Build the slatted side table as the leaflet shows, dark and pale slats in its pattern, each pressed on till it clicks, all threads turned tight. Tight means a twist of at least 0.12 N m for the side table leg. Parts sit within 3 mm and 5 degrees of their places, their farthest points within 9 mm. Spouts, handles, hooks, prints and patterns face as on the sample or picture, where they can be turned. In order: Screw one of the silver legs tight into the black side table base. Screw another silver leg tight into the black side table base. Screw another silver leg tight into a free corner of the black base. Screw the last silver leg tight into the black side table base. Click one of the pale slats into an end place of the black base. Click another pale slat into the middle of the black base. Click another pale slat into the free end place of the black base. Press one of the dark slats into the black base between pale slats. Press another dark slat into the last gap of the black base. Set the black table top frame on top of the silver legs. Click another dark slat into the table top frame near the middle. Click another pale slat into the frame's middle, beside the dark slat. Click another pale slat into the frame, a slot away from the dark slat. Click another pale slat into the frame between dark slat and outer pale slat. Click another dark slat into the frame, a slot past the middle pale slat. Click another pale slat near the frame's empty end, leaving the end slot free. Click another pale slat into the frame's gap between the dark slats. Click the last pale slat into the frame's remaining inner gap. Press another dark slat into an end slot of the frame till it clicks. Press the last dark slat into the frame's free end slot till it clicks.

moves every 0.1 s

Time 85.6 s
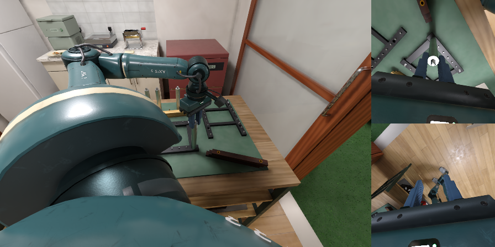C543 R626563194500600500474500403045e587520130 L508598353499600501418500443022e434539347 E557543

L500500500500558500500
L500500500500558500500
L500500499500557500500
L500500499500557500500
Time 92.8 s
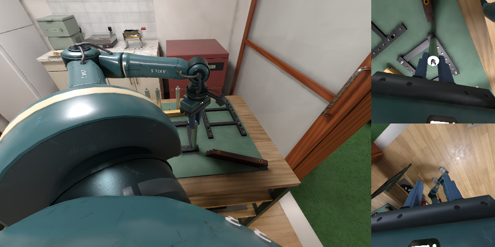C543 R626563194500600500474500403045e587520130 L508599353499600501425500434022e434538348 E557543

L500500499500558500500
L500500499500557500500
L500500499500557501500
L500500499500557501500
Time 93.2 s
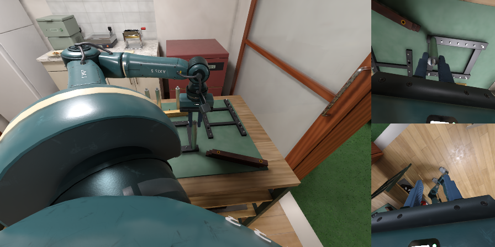C543 R626563194500600500474500403045e587520130 L508599353499600501401499511022e434538347 E557543

L500500499500558500500
L500500499500558500500
L500500500500557501500
L500500500500557501500
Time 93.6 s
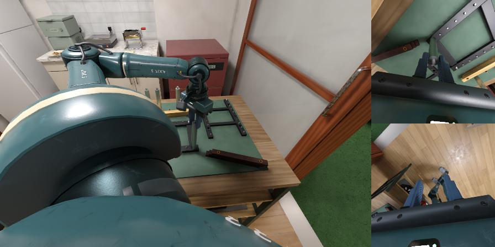C543 R626563194500600500474500403045e587520130 L508599353499600501442498581022e434538348 E557543

L500500500500554500500
L500500500500535500500
hold
hold
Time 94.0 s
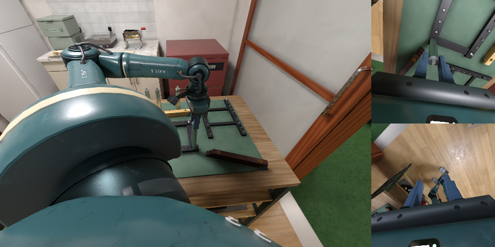C543 R626563194500600500474500403045e587520130 L508599353499600501479499598022e434538348 E557543

hold
L500500500500497501510
L500500500500490501509
L500500500500472500500
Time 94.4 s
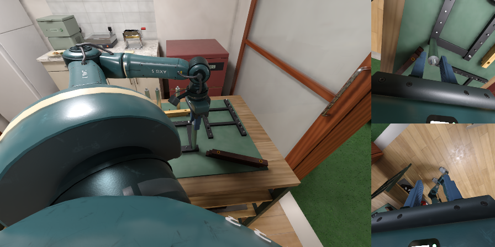C543 R626563194500600500474500403045e587520130 L508599353498600501469498595031e434538348 E557543

L499500500500454500500
L499500500500444500500
L500500500500442500500
L500500500500442500500
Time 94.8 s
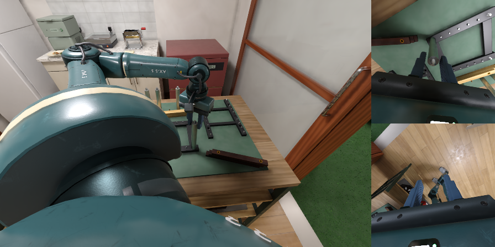C543 R626563194500600500474500403045e587520130 L508599353499600501416498554031e434538348 E557543

L500500500500443500500
L500500500501443500500
L500500500501443500500
L500500499500442500500
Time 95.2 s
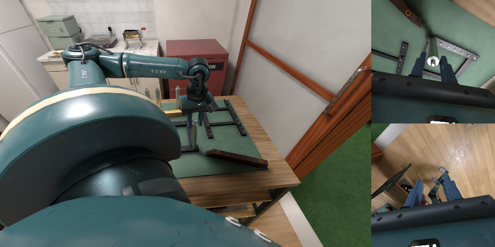C543 R626563194500600500474500403045e587520130 L508599353498600501407499464031e434538348 E557543

L500500500500443500500
L500500500500443500500
L500500500500446500500
L500500500500465500500
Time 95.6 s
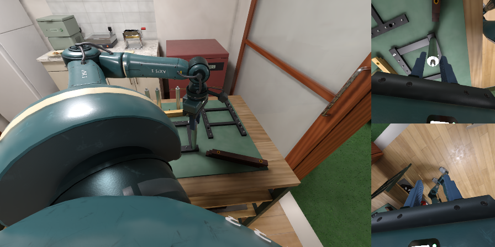C543 R626563194500600500474500403045e587520130 L508599353498600501459500409031e434538348 E557543

hold
hold
hold
L500500500500502500469
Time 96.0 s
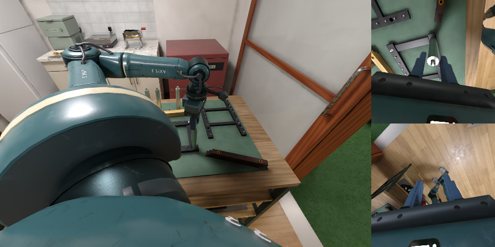C543 R626563194500600500474500403045e587520130 L508599353498600501463500407031e434538348 E557543

L500500500500507500500
L500500500500523500500
L500500500500539500500
L500500500500547500500
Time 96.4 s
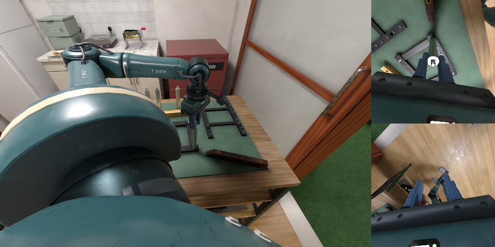C543 R626563194500600500474500403045e587520130 L508599353498600501430500428022e434538348 E557543

L500500500500548500500
L500500500500548500500
L500500500500548500500
L500500500500548500500
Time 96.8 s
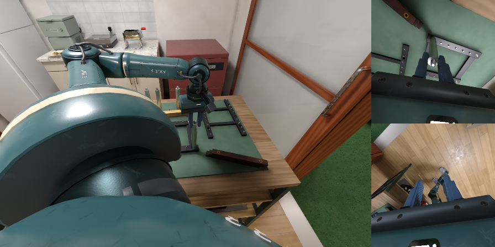C543 R626563194500600500474500403045e587520130 L508599353498600501401499490022e434538348 E557543

L500500500499547500500
L500500500499540500500
L500500500500532500500
L500500500500525500500
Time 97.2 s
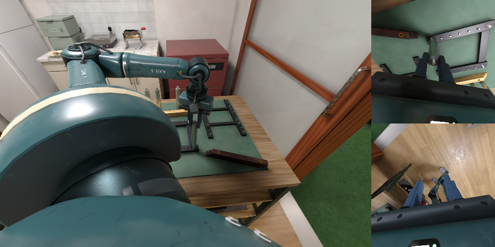C543 R626563194500600500474500403045e587520130 L508599353499600501409498542022e434537348 E557543

L500500500500520500500
L500500500500516500500
L500500500500512500500
L500500500500507500500
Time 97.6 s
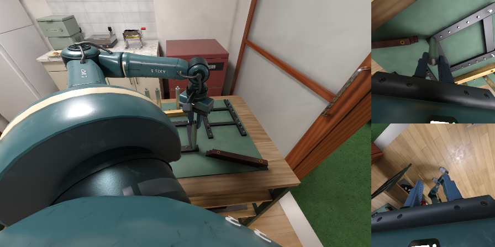C543 R626563194500600500474500403045e587520130 L508599353499600501419498559022e434537348 E557543

hold
hold
L500500500500501500514
hold
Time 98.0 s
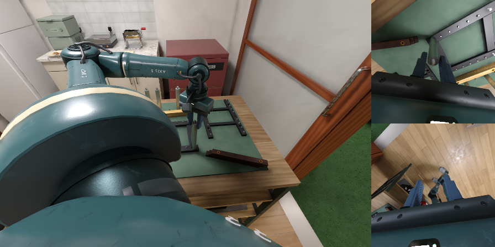C543 R626563194500600500474500403045e587520130 L508599353499600501420498560032e434537348 E557543

hold
hold
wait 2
L500486500500500500510
L500470500
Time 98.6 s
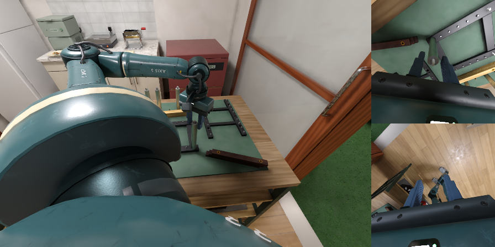C543 R626563194500600500474500403045e587520130 L508597353499600501420499560037e434537347 E557543

L500455500
L500448500
L500445500
L500447500500500501500
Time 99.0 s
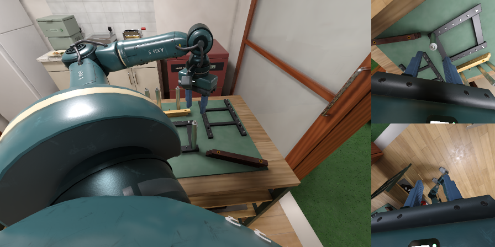C543 R626563194500600500474500403045e587520131 L508579353499600501420499560046e435538349 E557543

L500461500e517511510
L500478500e512505507
Re500501500 L500486500e506497503
Re500502500 L501488500e503492502
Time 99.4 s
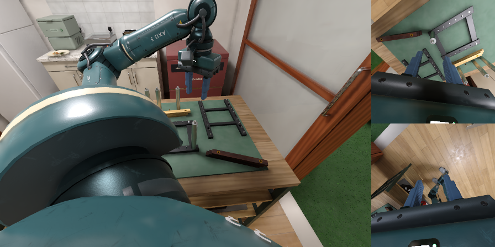C543 R626563194500600500474500403045e587520130 L508564353498600501420498560046e441541351 E557543

L501491500
L500496500
hold
hold
hold
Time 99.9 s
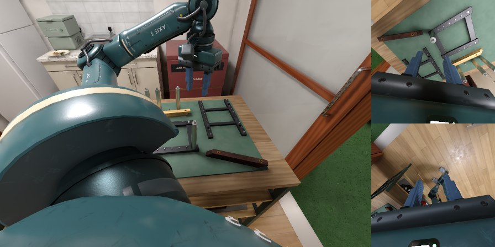C543 R626563194500600500474500403045e587520130 L508562353498600501420498560046e441539351 E557543

L501500501500497500500
L504500503499492499500
L507501506498486499500
Re500500500 L509501508498481499500e506498503
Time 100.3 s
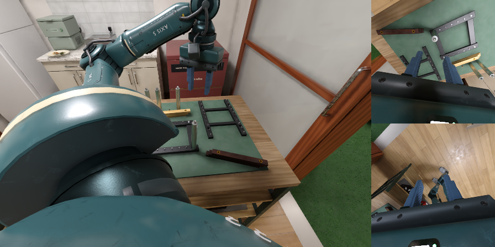C543 R626563194500600500474500403045e587520131 L510562355499600499412500547046e443539352 E557543

L512501510498475500500e509497503
Re500500500 L514500512497470500500e511496504
L516500515497466500500e512496504
Re500501500 L516499517498463500500e513494504
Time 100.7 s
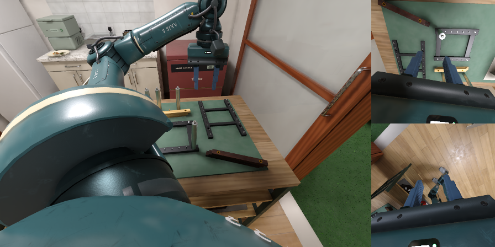C543 R626563194500600500474500403045e587521130 L516562360501600496400501504046e447538354 E557543

L516499518498460501500e514492504
L515497519499459502500e514490503
L514496520500459502500e514488503
L511495520501460502500e512488502
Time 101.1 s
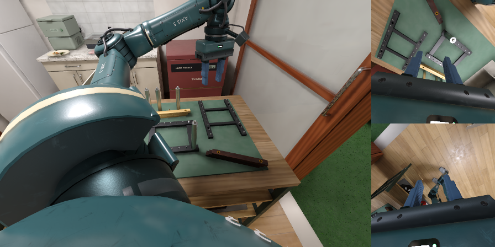C543 R626563194500600500474500403045e587521130 L522561367501600495411498454046e453533355 E557543

L509495520501462502500e509488501
L507494519502465502500e510488501
L505494517502469501500e507487500
L503494515502475501500e506490500
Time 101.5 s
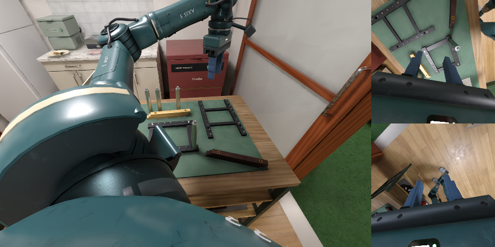C543 R626563194500600500474500403045e587521131 L525559376500600498450498413046e457528355 E557543

L502495511502481500500e504493500
L501497507502488500500e503495500
L500499503501495500500
L500500501
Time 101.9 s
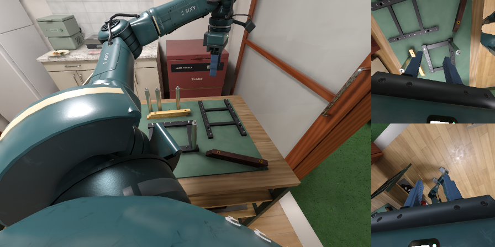C543 R626563194500600500474500403045e587521130 L526557379500600500464500407046e458526355 E557543

L500500500500500500500
hold
hold
L497503504500493500500
L492507511500483500500
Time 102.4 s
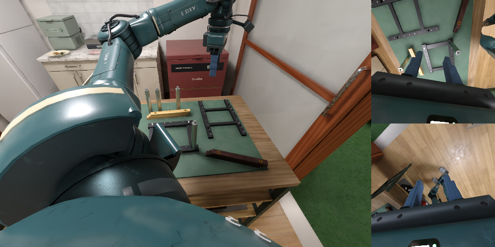C543 R626563194500600500474500403045e587521131 L525558380500600500470500405046e458526355 E557543

L486513519500470500500
L481517524500460500500
L478519528500455500500
L478519529500453501500
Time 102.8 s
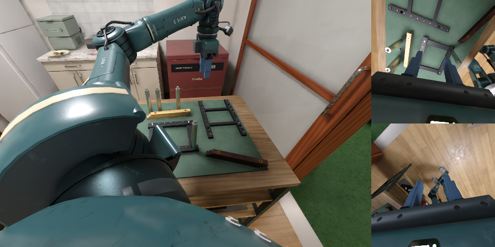C543 R626563194500600500474500403045e587521130 L517565390500600500528500404046e454529355 E557543

L478519528500453501500
L478519528500453500500
L478519528501453500500
L478519528501453501500e499500500
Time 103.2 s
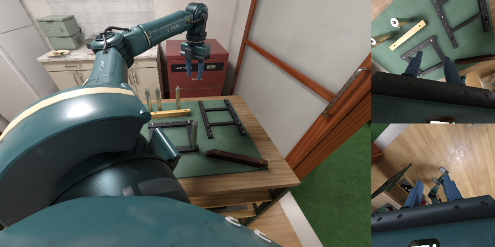C543 R626563194500600500474500403045e587521130 L508573402499600501582502443046e452532355 E557543

L479519529500453501500
L479518529500453500500
L478519528500454500500
L478519528501453500500
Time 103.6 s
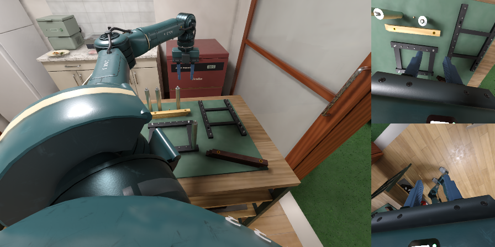C543 R626562194500600500474500403045e587521130 L498581414498600500600502508046e453533355 E557543

L479519528501454500500
L479519528500454500500
L483517524500461500500
L487515517500471500500
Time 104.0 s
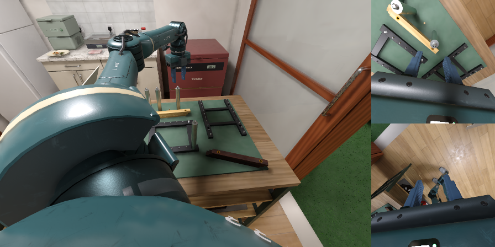C543 R626562194500600500474500403045e587520130 L491588424498600499580502560046e459534356 E557543

L492510510501482500500
hold
L499501501
hold
L500500500500500500489
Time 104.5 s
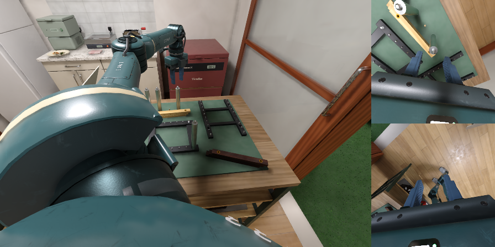C543 R626562194500600500474500403045e587520131 L489591426498600500570501572046e461535357 E557543

L500507500
L500519501
L499528501500501500500
L499528500
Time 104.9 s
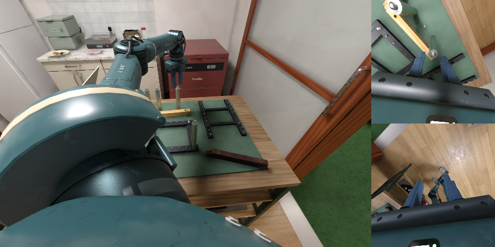C543 R626562194500600500474500403045e587520131 L489598427498600500570501572035e462538357 E557543

L500520500
hold
hold
hold
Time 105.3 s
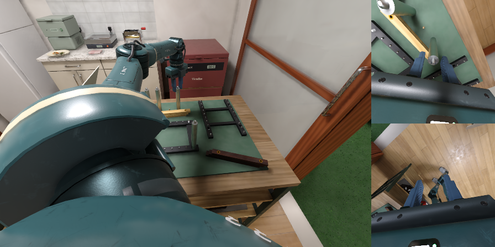C543 R626562194500600500474500403045e587520131 L488603427498600500570501571035e462539357 E557543

L500500500500500500465
hold
hold
hold
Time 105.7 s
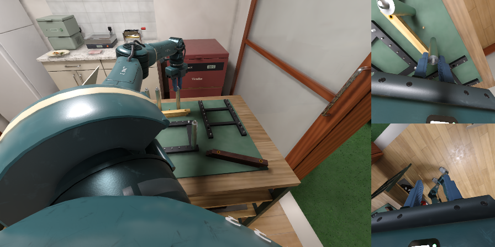C543 R626562194500600500474500403045e587520131 L488603427498600500570501571022e462539357 E557543

hold
hold
L500487500
L501474498500498500500
L505468488500490500500
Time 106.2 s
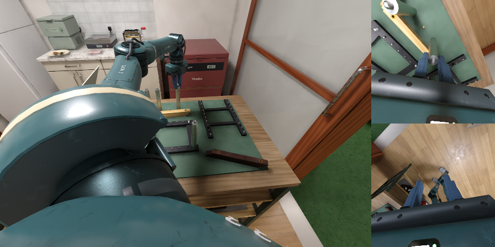C543 R626562194500600500474500403045e587520130 L489598426498600500569501572022e461538357 E557543

L510471477500481500500
L516482465499471500500
L520493457499463500500
L522500452499459500500
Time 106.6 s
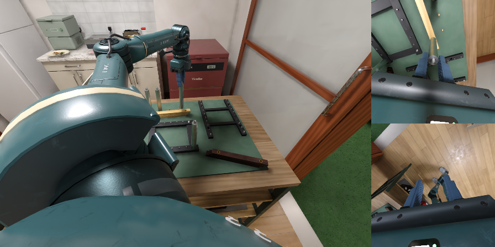C543 R626562194500600500474500403045e587520131 L495589413498600500537500593022e450536354 E557543

L523501450499458500500
L519504458499464500500
L514507471499474500500
L507506484499486500500
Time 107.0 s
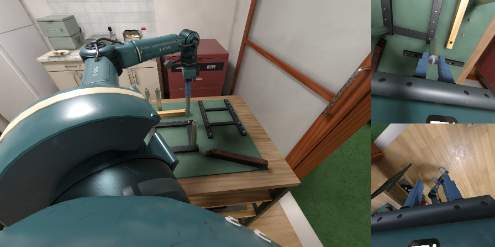C543 R626562194500600500474500403045e587520131 L502591397498600500487499599022e443537352 E557543

hold
L500500499
hold
hold
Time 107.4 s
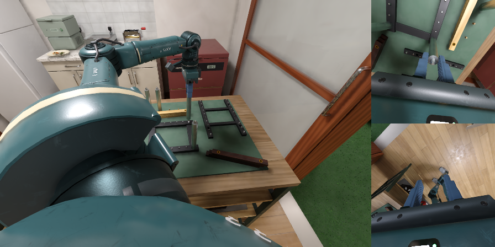C543 R626562194500600500474500403045e587520130 L503591395498600500483500598022e443538352 E557543

L501503501
L502505501
L502507501
L501508501
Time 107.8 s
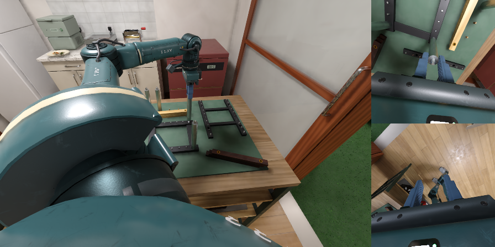C543 R626562194500600500474500403045e587520130 L504594395498600500483500599022e443538352 E557543

L500509500
L500508500
L500506500
L500505500
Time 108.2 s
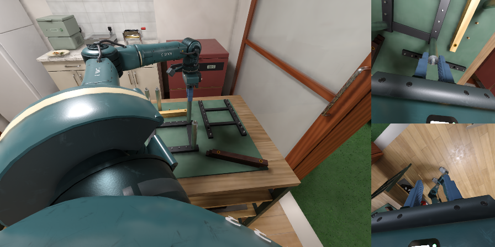C543 R626562194500600500474500403045e587520130 L504597395498600500483500599022e444538352 E557543

L500503499
hold
hold
L501502500501514499500e499498499
L501502500500529499500
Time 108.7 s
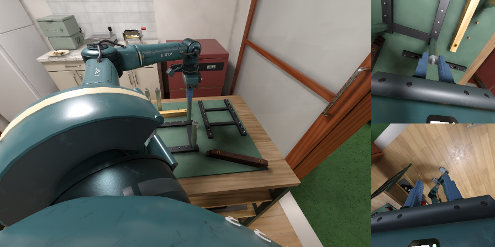C543 R626563194500600500474500403045e587521131 L503597395498600500490500599022e443538352 E557543

L501502500500542500500
L501502500500549500500
L501502500500553500500
L501502500500554500500
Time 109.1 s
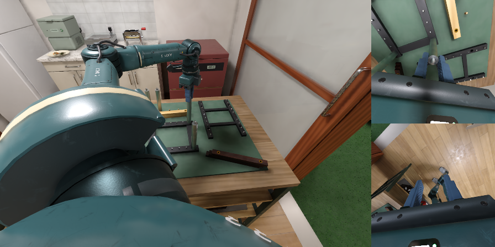C543 R626563194500600500474500403045e587521131 L504598395498600500553501585022e443538352 E557543

L501502500500554500500
L501502500500554500500
L501502500500555500500
L501502500500555500500
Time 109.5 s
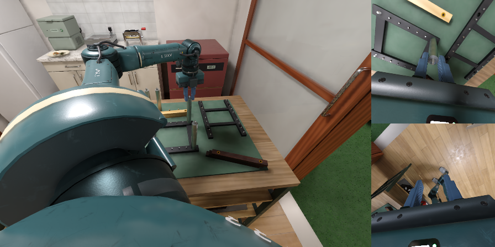C543 R626563194500600500474500403045e587521131 L504598395498600501597502523022e443539352 E557543

Re499500500 L501502500500555500500e500497500
L501502500500554500500
L501502500500554500500
L500502500500554500500
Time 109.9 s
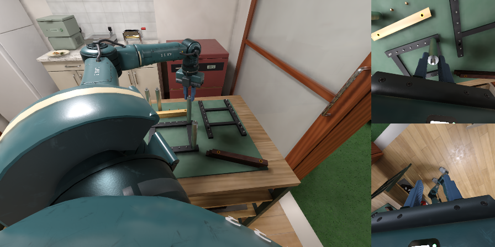C543 R626563194500600500474500403045e587520131 L504597395498600501590502457022e443538352 E557543

L500502500500554500500
L500502500500554500500
L500502500500554500500
L500502500500554500500
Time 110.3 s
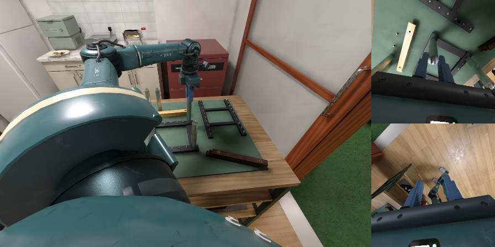C543 R626563194500600500474500403045e587520131 L504597395499600501524501403022e443538352 E557543

L500502500500554500500
L500502500500555500500
L500502500500554500500
L500502500500554500500e501498499
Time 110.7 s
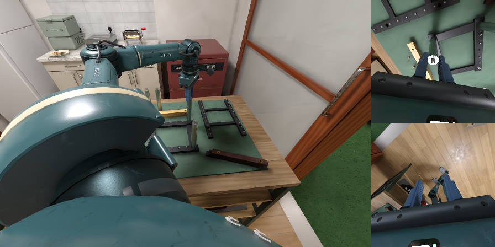C543 R626563194500600500474500403045e587520131 L504597395499600501449500414022e443538352 E557543

L500502501500554500500
L500502501500554500500
L500502500500553500500
L500502501500554500500
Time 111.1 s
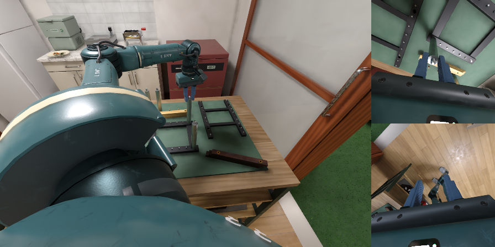C543 R626563194500600500474500403045e587520131 L504598395499600500403499474022e443539352 E557543

L500502501500554500500
L501502501500554500500
L501502501500554500500
L501502501500551500500
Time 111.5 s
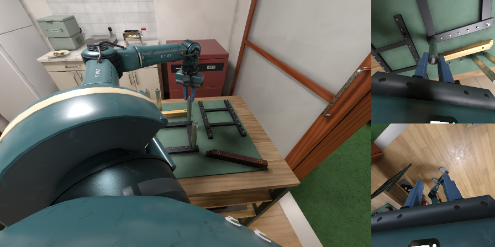C543 R626563194500600500474500403045e587520131 L504598395498600500413499550022e443539352 E557543

L501502501500533500500
L501502500500513500500
hold
hold
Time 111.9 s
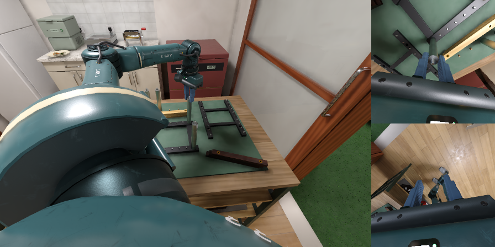C543 R626563194500600500474500403045e587520130 L503598395498600500431499573022e443539352 E557543

L500500500
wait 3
L501501501500496500510
L501502501500490500509
L501502500500472500500
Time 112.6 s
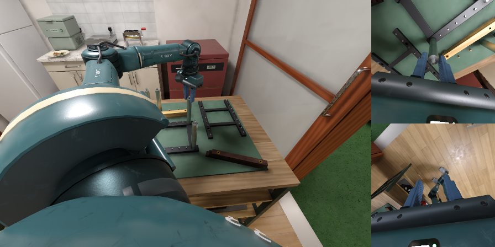C543 R626563194500600500474500403045e587520131 L504598395498600500427499568031e443539352 E557543

L500501500500454500500
L500500500500445500500
L500500500500444500500
L500500500500443500500
